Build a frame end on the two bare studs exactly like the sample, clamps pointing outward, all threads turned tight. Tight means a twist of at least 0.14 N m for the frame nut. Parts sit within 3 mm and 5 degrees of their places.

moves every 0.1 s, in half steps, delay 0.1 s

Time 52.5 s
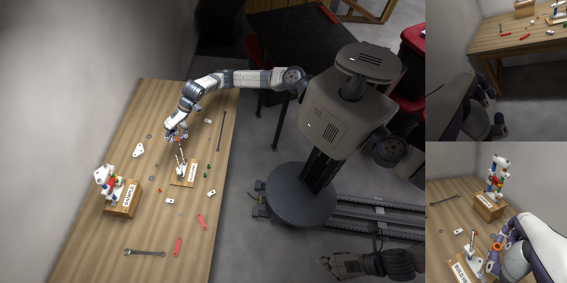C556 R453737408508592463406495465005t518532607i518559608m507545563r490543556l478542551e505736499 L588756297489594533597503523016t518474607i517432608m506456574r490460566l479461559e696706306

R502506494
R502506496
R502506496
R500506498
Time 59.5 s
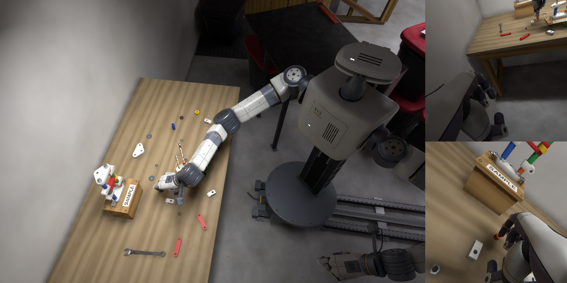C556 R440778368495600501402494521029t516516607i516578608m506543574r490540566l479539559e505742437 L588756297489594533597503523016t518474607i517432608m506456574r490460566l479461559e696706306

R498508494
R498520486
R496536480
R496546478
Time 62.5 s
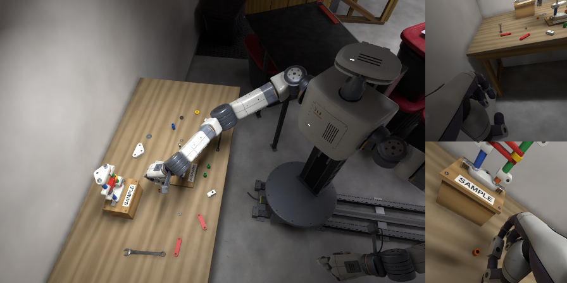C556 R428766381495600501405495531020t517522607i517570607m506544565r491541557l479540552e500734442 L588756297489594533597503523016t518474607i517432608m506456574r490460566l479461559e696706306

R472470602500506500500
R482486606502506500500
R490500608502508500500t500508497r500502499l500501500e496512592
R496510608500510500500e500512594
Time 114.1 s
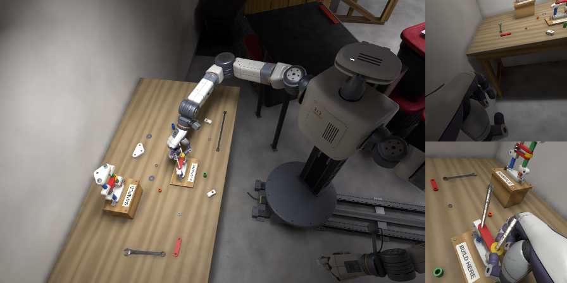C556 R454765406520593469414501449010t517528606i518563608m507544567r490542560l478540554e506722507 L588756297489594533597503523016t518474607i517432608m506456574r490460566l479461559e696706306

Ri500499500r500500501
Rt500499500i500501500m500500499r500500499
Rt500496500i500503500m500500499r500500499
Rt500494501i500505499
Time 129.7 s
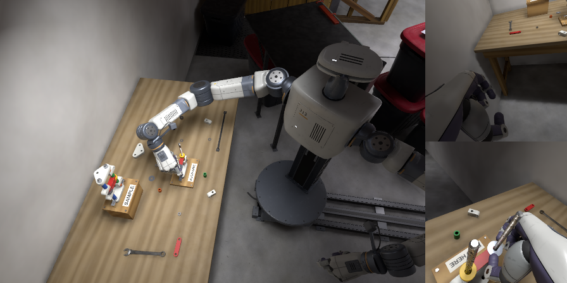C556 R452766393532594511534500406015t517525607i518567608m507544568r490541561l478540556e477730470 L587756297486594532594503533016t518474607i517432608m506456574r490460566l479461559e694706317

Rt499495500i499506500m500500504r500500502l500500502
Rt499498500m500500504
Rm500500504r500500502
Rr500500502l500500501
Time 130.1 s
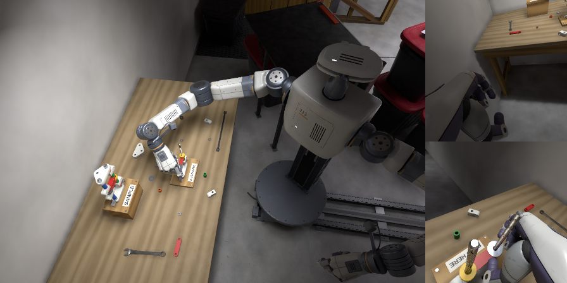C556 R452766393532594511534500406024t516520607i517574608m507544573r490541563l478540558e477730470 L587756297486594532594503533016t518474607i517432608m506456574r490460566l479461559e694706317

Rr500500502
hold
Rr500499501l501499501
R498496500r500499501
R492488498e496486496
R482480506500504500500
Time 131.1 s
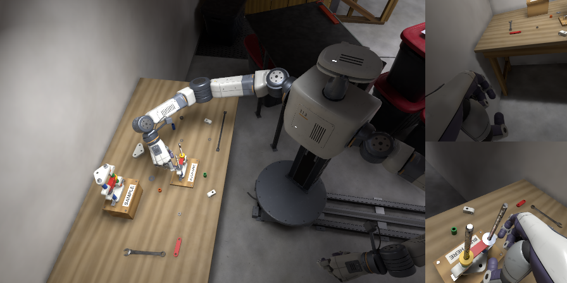C556 R444762401533594507522500402024t516520607i517574608m507544574r490540566l479539559e478727477 L587756297486594532594503533016t518474607i517432608m506456574r490460566l479461559e694706317

R476524606500538500500
R482524604500536500500
R488526606500536500500
R492524606500534500500
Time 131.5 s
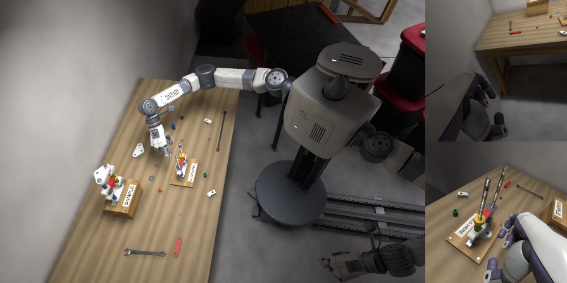C556 R440767422534594498496500400024t516520607i517574608m507544574r490540566l479539559e485726499 L587756297486594532594503533016t518474607i517432608m506456574r490460566l479461559e694706317

R498522608500534498500
R502518612500532498500
R508514610500530500500
R510508610500530500500
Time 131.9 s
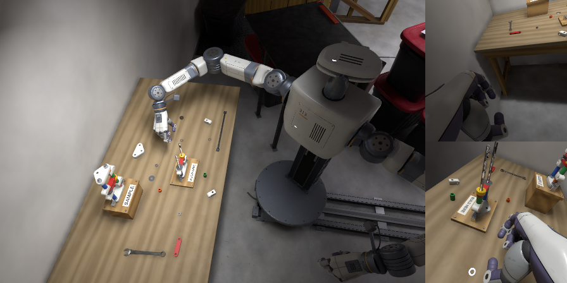C556 R440771444533594491474500403024t516520607i517574608m507544574r490540566l479539559e495716517 L587756297486594532594503533016t518474607i517432608m506456574r490460566l479461559e694706317

R508504610500530498500
R504502612500530498500
R500502610500532500500e547434535
R498506608500532500500
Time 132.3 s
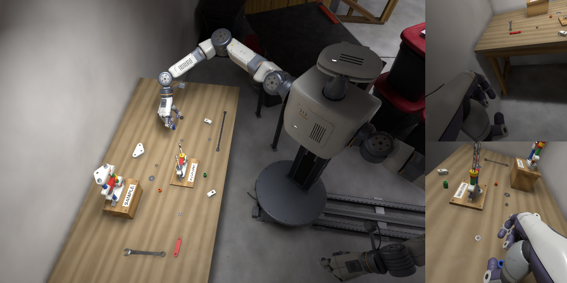C556 R441772466531594484454500411024t516520607i517574608m507544574r490540566l479539559e505700526 L587756297486594532594503533016t518474607i517432608m506456574r490460566l479461559e694706317

R498512602498530500500
R499522586500526500500e530486519
R501530560500520500500e524506518
R503532532500512500500e510514510
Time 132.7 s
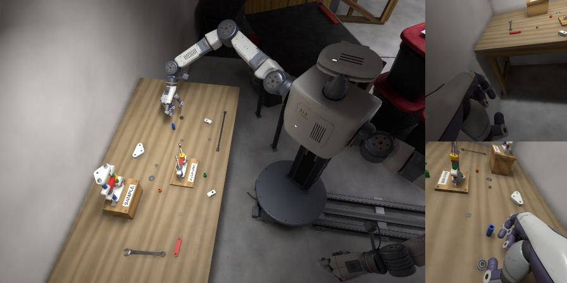C556 R441776483527594477438499421024t516520607i517574608m507544574r490540566l479539559e512696531 L588756297486594532594503533016t518474607i517432608m506456574r490460566l479461559e694706317

R504526514500506498500e502512504
R504516502e500510502
hold
hold
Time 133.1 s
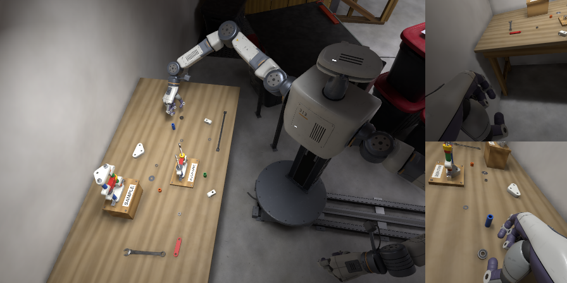C556 R441779485527593477436500423024t516520607i517574608m507544574r490540566l479539559e512698532 L587756297486594532594503533016t518474607i517432608m506456574r490460566l479461559e694706317

hold
hold
R504510496t500502499i500498499
R510520494t500503499i500497499m500500498r500500498l500500498
R516534490t500502499i500498499m499500500r499500500l500499500e500512502
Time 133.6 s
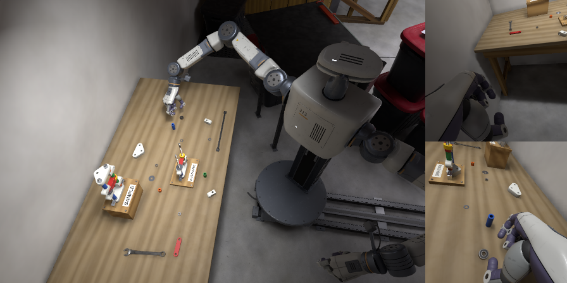C556 R442780484527593477436500423023t516521606i517573607m507544574r490540566l479539559e512698531 L587756297486594532594503533016t518474607i517432608m506456574r490460566l479461559e694706317

R518544488t500502500i500498500m500500498r500500498l500500499e500516502
R516546488t501500500i500499500m500500501r500500501l500500501
R510540494t500501500i500498500m500500499r500501499l500501499
R504526498t501500500i500501500m500500502r500500502l500500501
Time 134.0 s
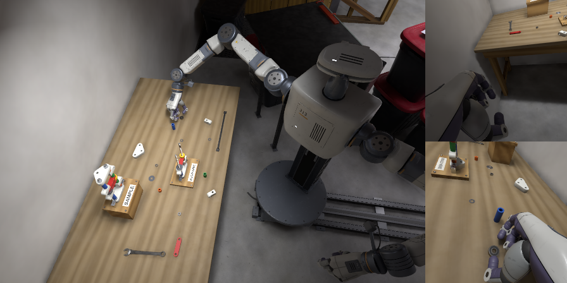C556 R445790482528593477436500423019t517523606i517570607m506544573r490540565l478539558e511701531 L587756297486594532594503533016t518474607i517432608m506456574r490460566l479461559e694706317

R500514498r500500501
R500506500t500499501
R500502500
hold
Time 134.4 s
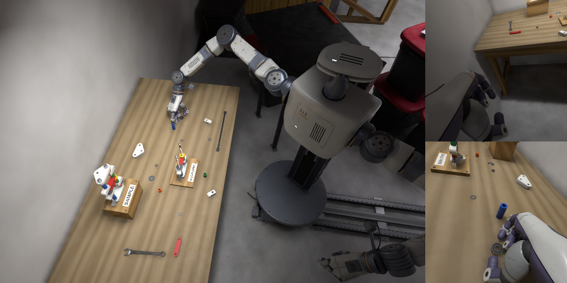C556 R445791482527593477436500423020t517522607i517572607m506544575r490540566l478539559e510702531 L587756297486594532594503533016t518474607i517432608m506456574r490460566l479461559e694706317

hold
R500498500
hold
R500498500
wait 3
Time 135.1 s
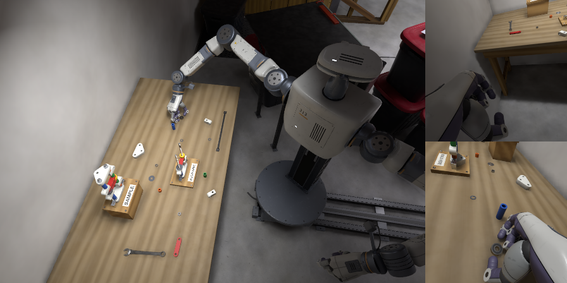C556 R445791482527593477436500423020t517522607i517572607m506544575r490540566l478539559e510702531 L587756297486594532594503533016t518474607i517432608m506456574r490460566l479461559e694706317

Rt500505500i500496501
hold
Ri501495500
Ri501495500
Rt501501500i501495500
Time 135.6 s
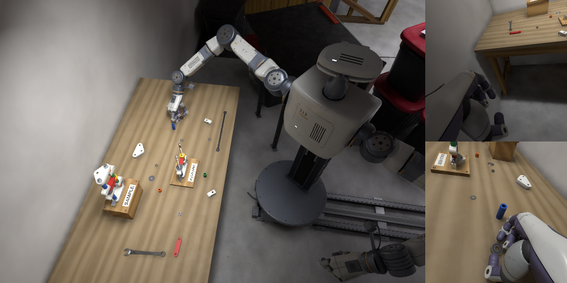C556 R445791482527593477436500423013t517527607i517567608m506544575r490540566l478539559e510702531 L587756297486594532594503533016t518474607i517432608m506456574r490460566l479461559e694706317

Rt500497500i500495500
Ri500495500
Ri500495500
Ri501495500
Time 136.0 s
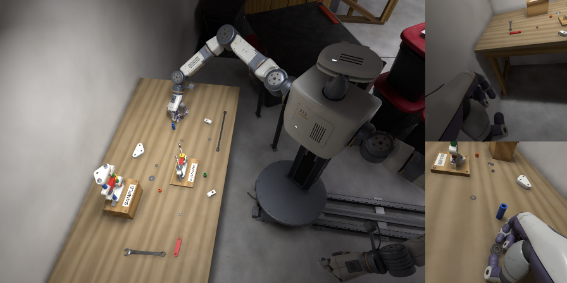C556 R445791482527593477436500423012t517525607i518560608m506544575r490540566l478539559e510702531 L587756297486594532594503533016t518474607i517432608m506456574r490460566l479461559e694706317

Ri501495500
Ri501495500
Rt500502499i500499499
Rt500505498i500498497m500500498r500500498l501500499
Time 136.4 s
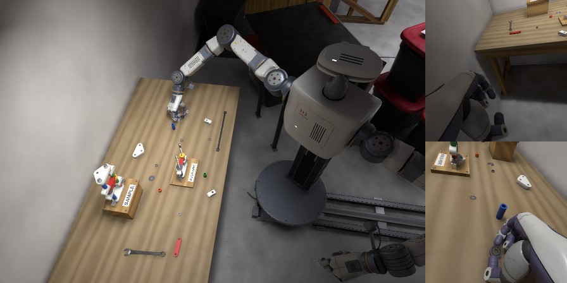C556 R445791482527593477436500423011t517524607i519557609m506544575r490540566l478539559e510702531 L587756297486594532594503533016t518474607i517432608m506456574r490460566l479461559e694706317

Rt500506498i500497497m500500497r500500497l501501497
R500496500i501495497
R498486500m500500497r500500497
R498472492502496500500t500501499i501495498m500500497r500500497l500500498
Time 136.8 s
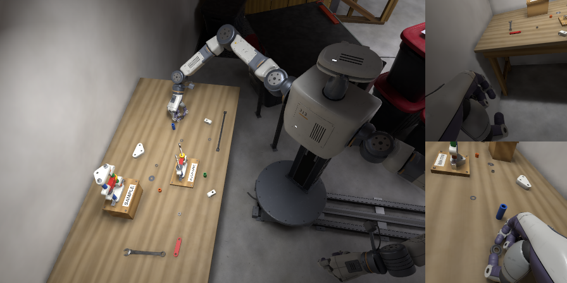C556 R445790482527593477436500423009t517527607i518559609m507544571r490540563l479540556e511701531 L587756297486594532594503533016t518474607i517432608m506456574r490460566l479461559e694706317

R498456480502492500500t500500499m500500497l500500498
R497446458500486500500m500500497r500501498
R499442434500480500500
R501442416500474500500m500500499
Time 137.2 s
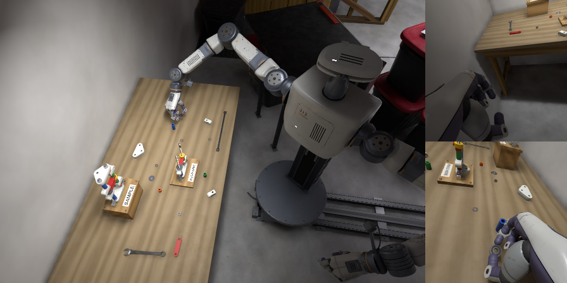C556 R445780474529594480443500418010t518526607i518558609m507544568r490541560l479540555e511700531 L588756297486594532594503533016t518474607i517432608m506456574r490460566l479461559e694706317

R500446408500472500500
R498446406500472500500
R500448406500472500500
R498446406498470500500
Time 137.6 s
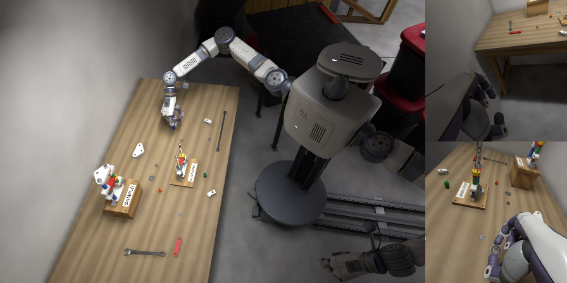C556 R445769456532594487460500408010t518526607i518558609m507544567r490541560l479540554e504705526 L587756297486594532594503533016t518474607i517432608m506456574r490460566l479461559e694706317

R494446406498472500500
R490444408500472498500
R488442408500472500500
R490442410500472500500
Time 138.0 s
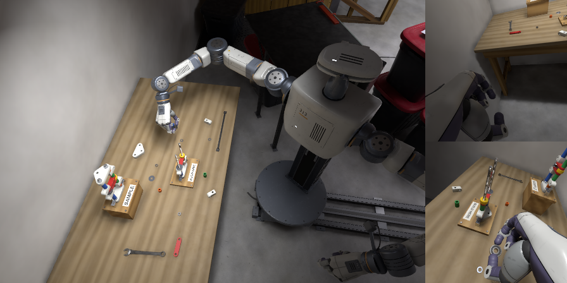C556 R444758438535594493480500402010t518526607i518558609m507544567r490541560l479540554e493713515 L587756297486594532594503533016t518474607i517432608m506456574r490460566l479461559e694706317

R494444412500472500500
R502444410500470500500
R510442408500468500500
R518446410500468500500
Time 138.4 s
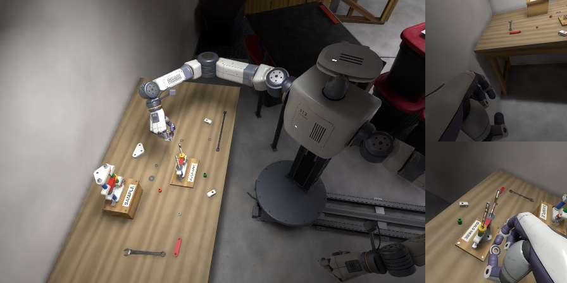C556 R444746420535594500500500400010t518526607i518558609m507544567r490541560l479540554e483717498 L587756297486594532594503533016t518474607i517432608m506456574r490460566l479461559e694706317

R522448410500468500500e462490407
R526452412500468500500
R529458415500468500500
R527472424500470500500
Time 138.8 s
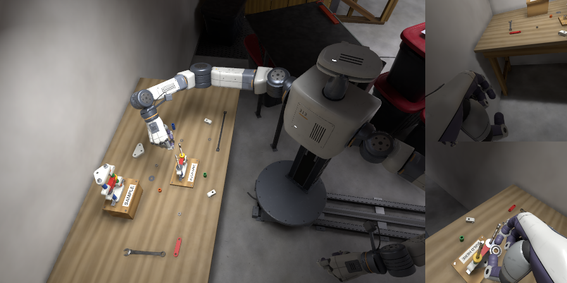C556 R449737403534594508523500403010t518526607i518558609m507544567r490541560l479540554e476715479 L587756297486594532594503533016t518474607i517432608m506456574r490460566l479461559e694706317

R521488438500476500500
R515502456500484500500t499502499m500500501
R510510478
R504510492500498500500
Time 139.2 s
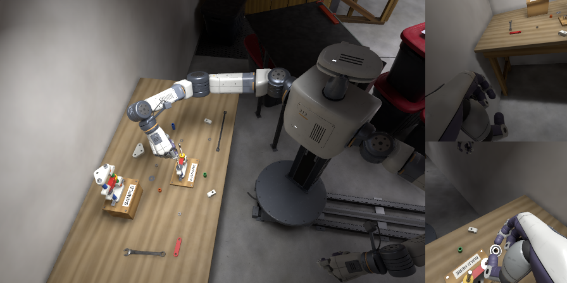C556 R453736393533594513535500406010t517526607i518558609m507544568r490541560l479540554e475715468 L587756297486594532594503533016t518474607i517432608m506456574r490460566l479461559e694706317

R500506500
hold
hold
hold
R500502498502500500500
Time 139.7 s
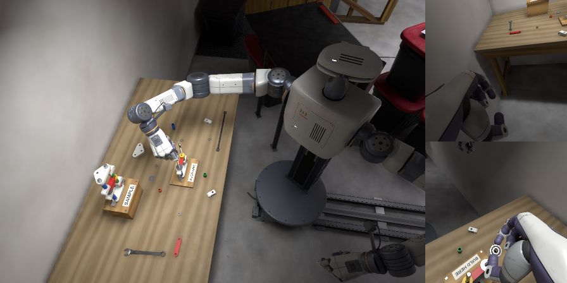C556 R453737393533594513535500406010t517526607i518558609m507544568r490541560l479540554e475715468 L587756297486594532594503533016t518474607i517432608m506456574r490460566l479461559e694706317

R500504496506500500500
R500506492508500500500
R500508494
R500508496
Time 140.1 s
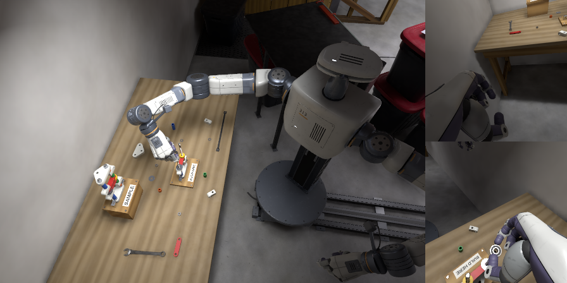C556 R453737392533593516535504406010t517526607i518558609m507544568r490541560l479540554e475715466 L587756297486594532594503533016t518474607i517432608m506456574r490460566l479461559e694706317

R500508500502500502500
R500508500
R500508500
R500508500
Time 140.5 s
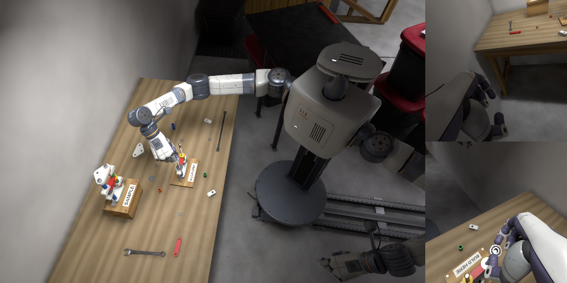C556 R453739392532593517535505406010t517526607i518558609m507544568r490541560l479540554e475716466 L587756297486594532594503533016t518474607i517432608m506456574r490460566l479461559e694706317

R500508500
R500506500
hold
hold
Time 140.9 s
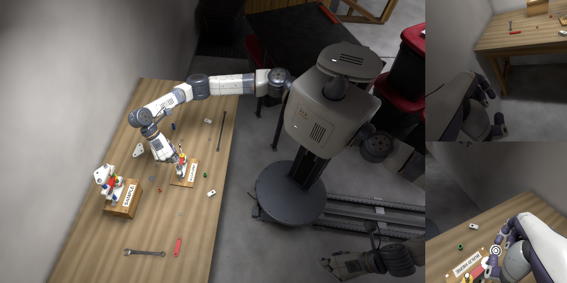C556 R453740392532593517535505406010t517526607i518558609m507544568r490541560l479540554e475716466 L587756297486594532594503533016t518474607i517432608m506456574r490460566l479461559e694706317

R500512500
R500526500
R500546500
R500560500e502516510
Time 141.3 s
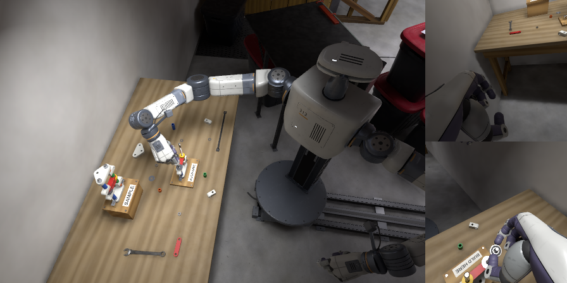C556 R453744392532593517535505406010t517526607i518558609m507544568r490541560l479540554e475717466 L588756297486594532594503533016t518474607i517432608m506456574r490460566l479461559e694706317

R500574500
R500578502
R500572502
R500554500
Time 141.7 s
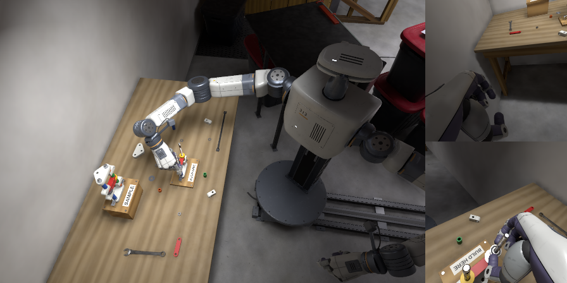C556 R453759392532593517535505406010t517526607i518558609m507544568r490541560l479540554e475722468 L588756297486594532594503533016t518474607i517432608m506456574r490460566l479461559e694706317

R500534500
R500518500
hold
hold
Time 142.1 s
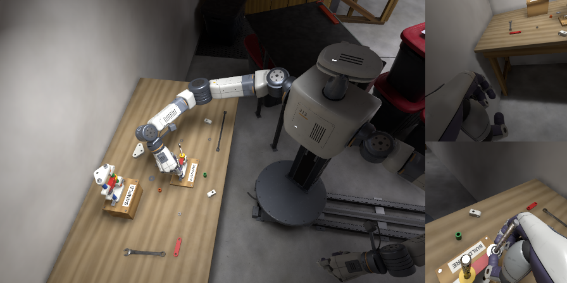C556 R452765392532593517535505406010t517526607i518558609m507544568r490541560l479540554e476725468 L587756297486594532594503533016t518474607i517432608m506456574r490460566l479461559e694706317

R500500500
hold
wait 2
Rt499501499i500498499
Rt500499500i500501500
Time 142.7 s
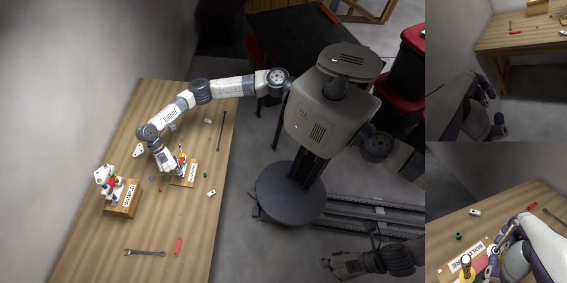C556 R452765392532593517535505406010t517526607i518558609m507544568r490541560l479540554e476725468 L587756297486594532594503533016t518474607i517432608m506456574r490460566l479461559e694706317

Rt500497500i500503500
Rt500495501i500505500
Rt499493500i498512499m500500502r500500502l500500502
Rt500498499m500500504r500499504
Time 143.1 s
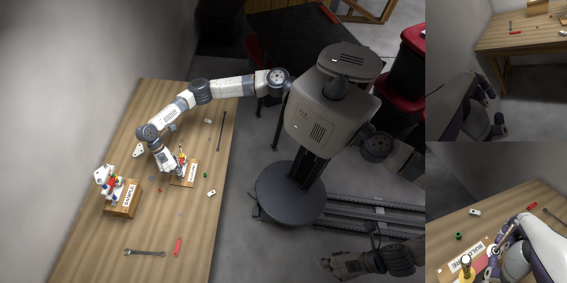C556 R452765392532593517535505406014t517523607i518561609m507544568r490541560l479540554e476725468 L587756297486594532594503533016t518474607i517432608m506456574r490460566l479461559e694706317

Rt500501499i499507499m500500504r500499504l500500503
Rm500500504
Rr500500502l500500502
Rt500501500
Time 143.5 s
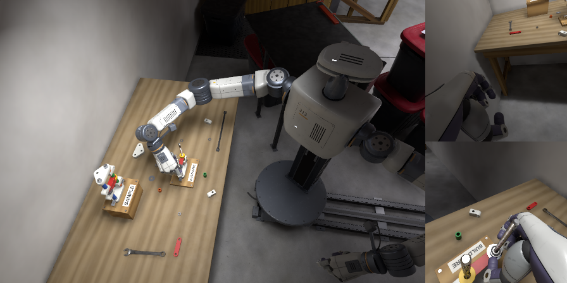C556 R452765392532593517535505406020t516522607i517571608m507544574r490540565l478540558e476725468 L587756297486594532594503533016t518474607i517432608m506456574r490460566l479461559e694706317

Rr500500502
hold
R496494498l501499501
R490486496
R476476494498504500500
R460472493498512500500
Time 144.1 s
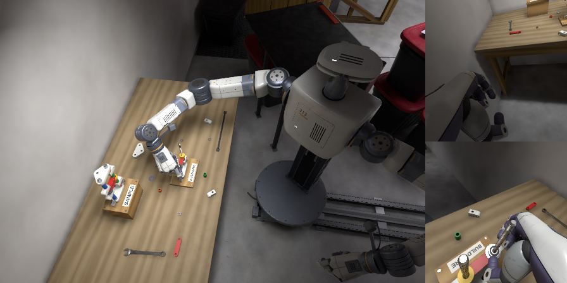C556 R452763392532593517535505406020t517523607i517571608m507544574r490540566l479539559e476725467 L587756297486594532594503533016t518474607i517432608m506456574r490460566l479461559e694706317

R448478495498522500500
R446492501500532500500
R448506507500538500500
R454510511498540500500
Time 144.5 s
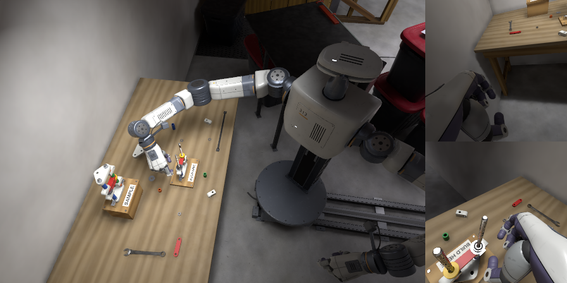C556 R443760391535593512522504402020t517523607i517571608m507544574r490540566l479539559e475723464 L587756297486594532594503533016t518474607i517432608m506456574r490460566l479461559e694706317

R458514511498540500500
R460516511498540502500
R460518511498540502500e503500534
R460516511498540502500
